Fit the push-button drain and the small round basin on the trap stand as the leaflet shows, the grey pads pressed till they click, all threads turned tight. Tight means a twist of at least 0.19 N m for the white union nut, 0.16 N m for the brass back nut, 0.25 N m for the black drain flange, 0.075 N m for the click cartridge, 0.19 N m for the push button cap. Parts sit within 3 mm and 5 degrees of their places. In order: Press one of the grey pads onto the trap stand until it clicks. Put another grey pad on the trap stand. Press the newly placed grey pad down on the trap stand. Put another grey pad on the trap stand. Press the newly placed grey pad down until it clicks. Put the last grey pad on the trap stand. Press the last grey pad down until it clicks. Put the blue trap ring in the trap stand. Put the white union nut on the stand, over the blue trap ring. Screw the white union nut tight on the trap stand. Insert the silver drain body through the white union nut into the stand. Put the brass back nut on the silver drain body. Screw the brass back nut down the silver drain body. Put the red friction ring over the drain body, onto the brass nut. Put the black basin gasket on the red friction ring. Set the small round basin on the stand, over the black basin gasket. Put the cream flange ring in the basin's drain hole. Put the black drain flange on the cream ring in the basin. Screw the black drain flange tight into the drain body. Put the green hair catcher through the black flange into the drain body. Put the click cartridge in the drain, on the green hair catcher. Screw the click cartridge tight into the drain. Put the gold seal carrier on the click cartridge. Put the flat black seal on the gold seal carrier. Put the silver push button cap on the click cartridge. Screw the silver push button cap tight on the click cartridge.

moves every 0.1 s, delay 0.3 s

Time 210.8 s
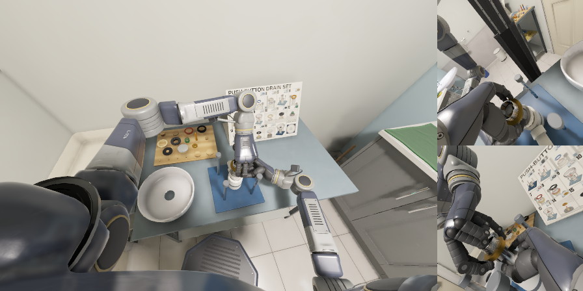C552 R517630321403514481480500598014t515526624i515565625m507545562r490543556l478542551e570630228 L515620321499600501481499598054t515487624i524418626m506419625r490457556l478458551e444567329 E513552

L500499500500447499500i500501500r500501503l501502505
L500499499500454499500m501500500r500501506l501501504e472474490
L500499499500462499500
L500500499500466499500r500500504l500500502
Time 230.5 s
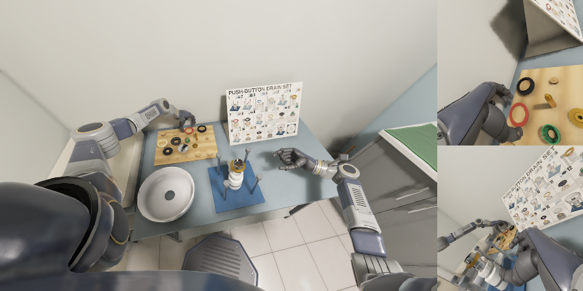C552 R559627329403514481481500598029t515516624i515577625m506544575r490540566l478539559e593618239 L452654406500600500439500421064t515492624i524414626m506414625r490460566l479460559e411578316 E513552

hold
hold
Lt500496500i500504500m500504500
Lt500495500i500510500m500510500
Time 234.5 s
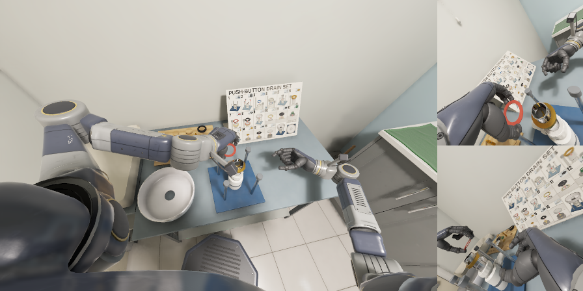C552 R559627329403514481481500598029t515516624i515577625m506544575r490540566l478539559e593618239 L509607328518595525444531423050t515487624i524422625m506422625r490458559l479459554e409562318 E513552

hold
hold
hold
hold
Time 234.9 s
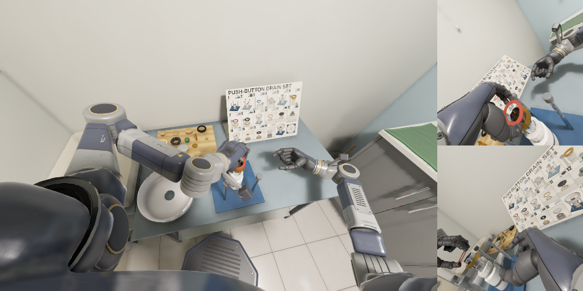C552 R559627329403514481481500598029t515516624i515577625m506544575r490540566l478539559e593618239 L514610319520594528445534424050t515487624i524422625m506422625r490458559l479459554e421568324 E513552

L499500499
L499501500
hold
hold
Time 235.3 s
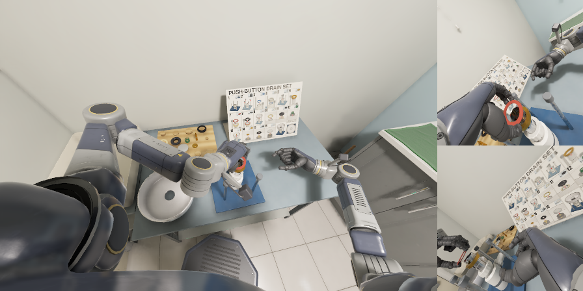C552 R559627329403514481481500598029t515516624i515577625m506544575r490540566l478539559e593618239 L515610319520594528445534424050t515487624i524422625m506422625r490458559l479459554e421568324 E513552

L499499499
hold
hold
hold
hold
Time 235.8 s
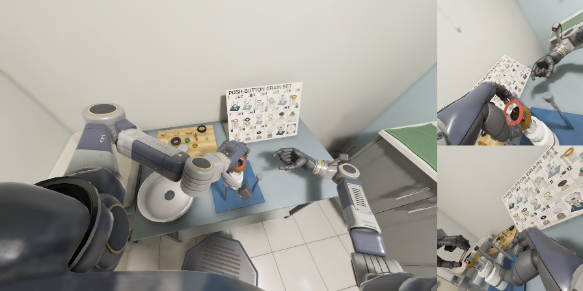C552 R559627329403514481481500598029t515516624i515577625m506544575r490540566l478539559e593618239 L514610319520594528445534424050t515487624i524422625m506422625r490458559l479459554e421568323 E513552

hold
hold
hold
L499500498
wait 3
L500504499
L500508499
L501506501
L502501503
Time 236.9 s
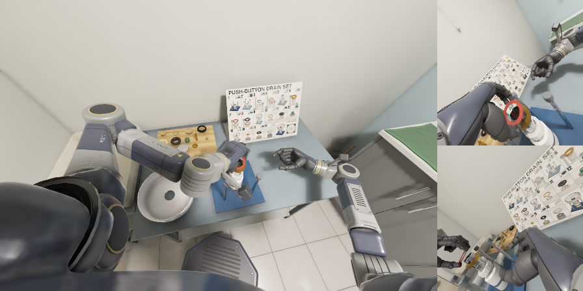C552 R559627329403514481481500598029t515516624i515577625m506544575r490540566l478539559e593618239 L514610319520594528445534424050t515487624i524422625m506422625r490458559l479459554e421568323 E513552

L502499503
L502499503499500501500
L502501503493500506500
L502502503486500510500e506483505
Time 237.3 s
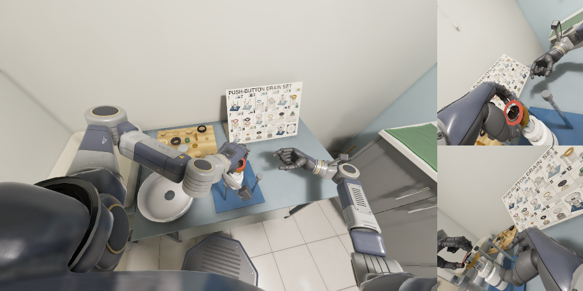C552 R559627329403514481481500598029t515516624i515577625m506544575r490540566l478539559e593618239 L515613320520594528445534424050t515487624i524422625m506422625r490458559l479459554e421570323 E513552

L502501502486500510500
L502501502489500508500
L501502501491500506500
L500502500492500505500
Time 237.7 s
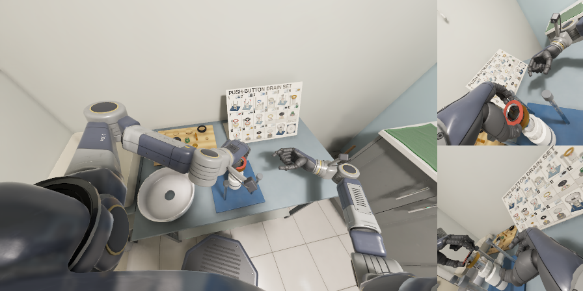C552 R559627329403514481481500598029t515516624i515577625m506544575r490540566l478539559e593618239 L516613321512598517443521421050t515487624i524422625m506422625r490458559l479459554e423566325 E513552

L499502498495500504500
L498504497t499494500m500504499
L498506497
L498508498
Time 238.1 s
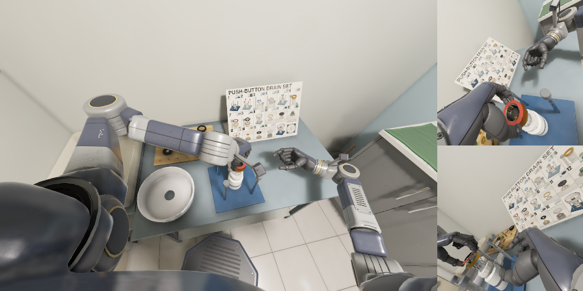C552 R559627329403514481481500598029t515516624i515577625m506544575r490540566l478539559e593618239 L516614321501600502441502419050t515487624i524422625m506422625r490458559l479459554e425563326 E513552

hold
hold
L499501498
hold
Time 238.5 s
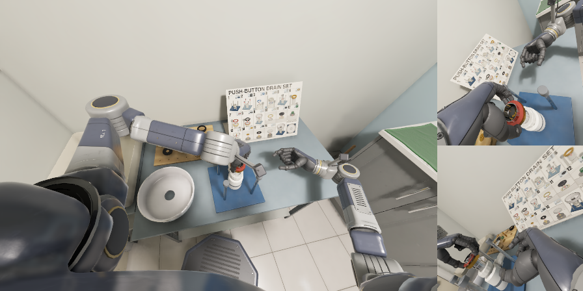C552 R559627329403514481481500598029t515516624i515577625m506544575r490540566l478539559e593618239 L516617321499600501441500419050t514487625i524422625m506422625r490458559l479459554e426564326 E513552

Lt501495500i499502500m500503500
Lt500498500i500501500m500501500
Lt500501500i500499500m500499500
Lt500502500i500498500m500498500
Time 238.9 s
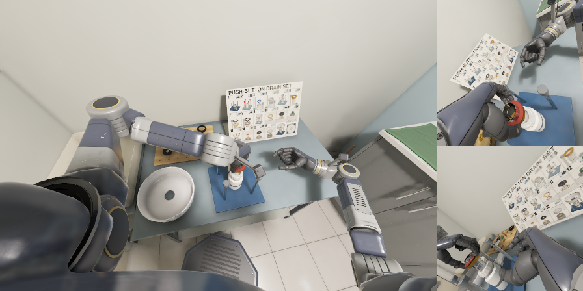C552 R559627329403514481481500598029t515516624i515577625m506544575r490540566l478539559e593618239 L516617321500600501441500419050t514487625i524422625m506422625r490458559l479459554e426564326 E513552

Lt500504500i500497500m500497500
Lt500505500i500496500m500496500
Li500493500m500493500r500500502l500501502
Lt501502500i500495500m500495500l500501504
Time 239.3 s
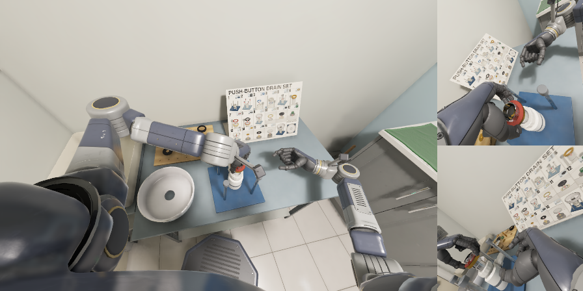C552 R559627329403514481481500598029t515516624i515577625m506544575r490540566l478539559e593618239 L516617320500600501441500419053t514488625i524421625m506420625r490458559l479459554e426564326 E513552

Ll500501504
Lr500500502l500501504
Ll500500502
Lr500500502
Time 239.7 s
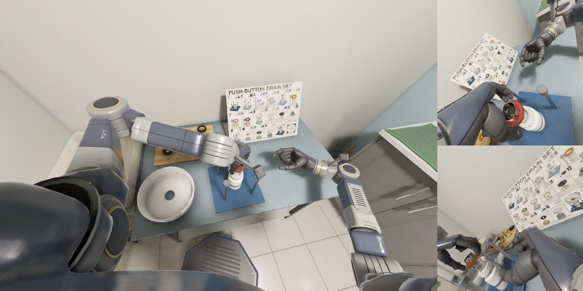C552 R559627329403514481481500598029t515516624i515577625m506544575r490540566l478539559e593618239 L516617320500600500441500419064t514493625i524414625m506414625r490458561l478460555e426564326 E513552

Lr500500502l501500501
hold
Lr500500502
L499497499r500501501
L498485499r500501501
L496472500t500501500i500499500m500499500r500501501e495484500
